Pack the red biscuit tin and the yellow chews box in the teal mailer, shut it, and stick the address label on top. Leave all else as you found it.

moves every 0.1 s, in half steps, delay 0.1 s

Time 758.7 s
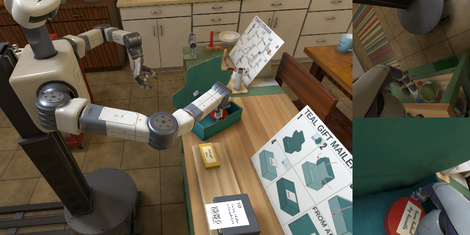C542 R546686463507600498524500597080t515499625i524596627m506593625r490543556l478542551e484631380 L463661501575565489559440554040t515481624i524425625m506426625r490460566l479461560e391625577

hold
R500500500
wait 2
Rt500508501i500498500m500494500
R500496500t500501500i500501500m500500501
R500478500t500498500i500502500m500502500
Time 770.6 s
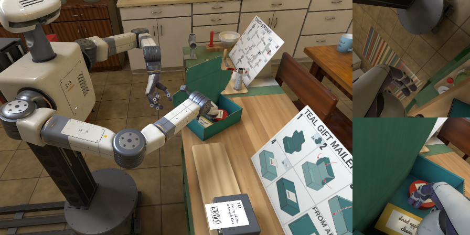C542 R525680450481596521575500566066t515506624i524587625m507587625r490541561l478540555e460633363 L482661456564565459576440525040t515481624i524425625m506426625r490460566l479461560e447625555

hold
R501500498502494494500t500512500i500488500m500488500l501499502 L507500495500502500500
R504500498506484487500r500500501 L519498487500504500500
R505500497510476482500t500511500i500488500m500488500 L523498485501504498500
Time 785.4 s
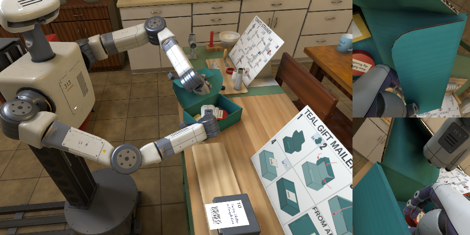C542 R529681448513589544505455589015t515532624i524563625m506563625r490540566l478539560e455649366 L528647484543501590498400502000t514461624i525450625m505448624r490457556l478458551e475597507

L523456475470500480500
L523460475472500480500
L523462475472500480500i497512494
L523464475471500482500
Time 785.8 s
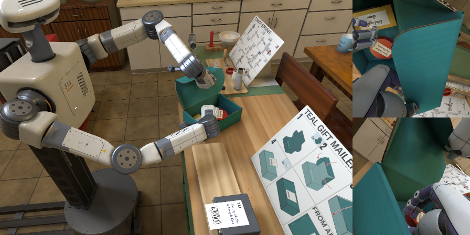C542 R529681448513589544505455589015t515532624i524563625m506563625r490540566l478539560e455649366 L532637479544514589485404522000t514460624i523448626m506448624r490457556l478458551e473592510

L518472481479500485500
L512486492489500491500
L507498498497500497500
hold
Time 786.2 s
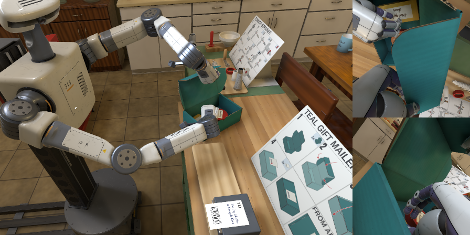C542 R529681448513589544505455589016t515532624i524563625m506563625r490540566l478539560e455649366 L535632475546522586475410536000t515460624i523448625m506448624r490457556l478458551e472590512

hold
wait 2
L506506502
Rt500482502
hold
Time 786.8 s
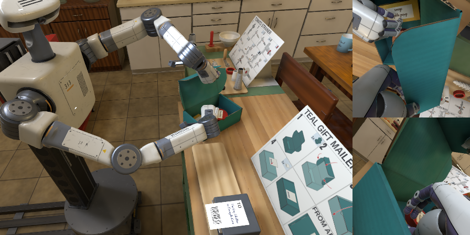C542 R529681448513589544505455589015t515532624i524563625m506563625r490540566l478539560e455649366 L535632475546522586475410536000t515460624i523448625m506448624r490457556l478458551e472590512

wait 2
L504502501t503485495i499506498m499506497
L506502499t500501500i500501500m500501500
L505500497t500502500i500498500m500498500
Rt500482503 L506498492t500503500i500496500m500496500
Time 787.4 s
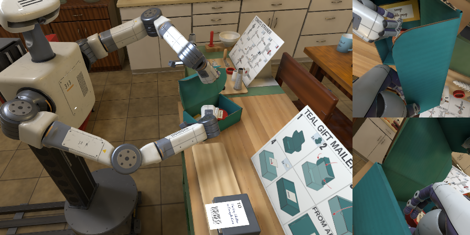C542 R529681448513589544505455589015t515532624i524563625m506563625r490540566l478539560e455649366 L535632475546522586475410536000t515463624i523447626m506448625r490457556l478458551e472590512

L508486478t500509499i500489499m500488500r500501502l500501501
L509472461t500520499i500479500m500480500r500500504l501502505
L512460453494496501500t500515500i500483500m500483501r500501504l500501503
L517460460490488500500r500503504l501502503
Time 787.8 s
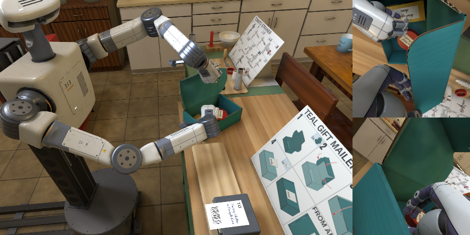C542 R529681448513589544505455589016t515532624i524563625m506563625r490540566l478539560e455649366 L536627469545522586475410537030t515477624i523431625m506431625r490457559l478460554e473589508

L525462479481480498500r500503504l501502503
L528466494477476497500r500501505e499486476
L532470508473474496500
L531474515473472496500r500500502l500500501
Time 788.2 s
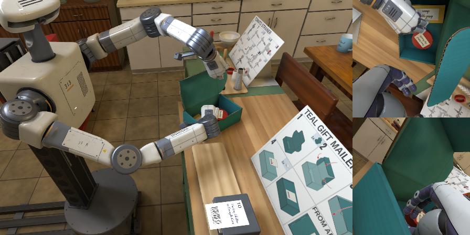C542 R529681448513589544505455589015t515532624i524563625m506563625r490540566l478539560e455649366 L539619466533534588468416544040t514481624i523426625m506426625r490460564l479462558e474587500

L531478522471472497500r500500501
L528482528474472497500l500499501
L526488534473472496500
L525492536473472496500l500499501
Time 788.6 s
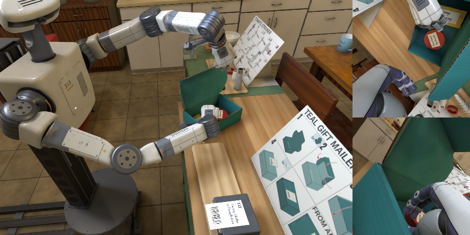C542 R529681448513589544505455589015t515532624i524563625m506563625r490540566l478539560e455649366 L544615470516551585456427552040t514481624i523426625m506426625r490460566l479461559e473586499

L525496539473472496500
L524500540474472497500
L521504540474472497500
L520506542473472496500
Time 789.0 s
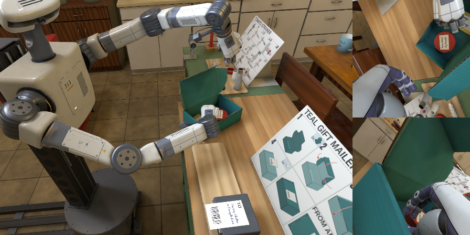C542 R529681448513589544505455589015t515532624i524563625m506563625r490540566l478539560e455649366 L547614478502566575443439555040t514481624i523426625m506426625r490460566l478461560e473587502

L519508544473472496500
L519510544473472499500
L517512545473472499500
L517514542473472496500e492506535
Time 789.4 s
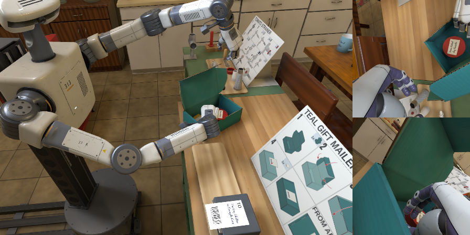C542 R529681448513589544505455589015t515532624i524563625m506563625r490540566l478539560e455649366 L550616486489579560431451553040t514481624i523426625m506426625r490460566l478461560e473589507

L516516544473472496500
Rt499482503 L514516543473472496500
L513520541473472496500
L514524540474472497500
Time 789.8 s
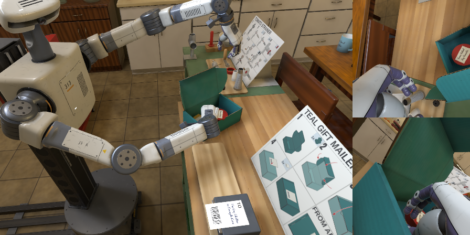C542 R529681448513589544505455589015t515532624i524563625m506563625r490540566l478539560e455649366 L552619494482590540420463547040t514481624i523426625m506426625r490460566l478461560e472591514

R501524498 L513526541473472499500
L514526540471472497500
L511528540473472496500
L511530537473472496500
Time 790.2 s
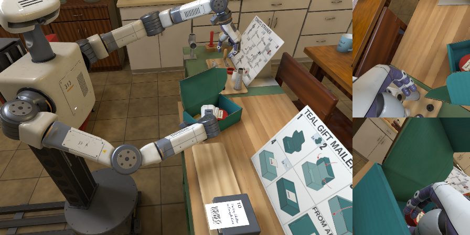C542 R529681448513589544505455589015t515532625i524563625m506563625r490540566l478539560e455649366 L554624501478596518411473536040t514481624i523426625m506426625r490460566l478461560e470595522

Rt499482502 L509534536474472497500
L509536533473472496500
L510540532471472497500
L510542529471472497500
